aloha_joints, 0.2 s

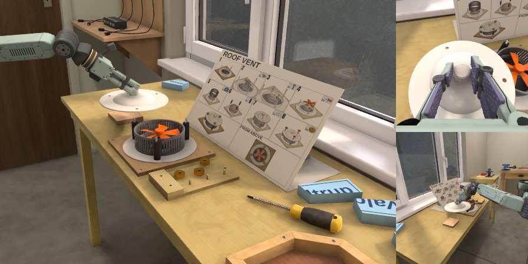R joints -96 98 78 126 96 46 -25, 735 162 159, 77 -18 -61, -23 -97 0, 31. Torso joints 581. Base. Camera 264 -1075 568, 47 79 -40, 86 -50 1
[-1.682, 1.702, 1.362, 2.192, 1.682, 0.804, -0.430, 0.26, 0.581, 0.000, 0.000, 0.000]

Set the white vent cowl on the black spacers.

[-1.614, 1.717, 1.348, 2.238, 1.707, 0.807, -0.497, 0.13, 0.581, 0.000, 0.000, 0.000]
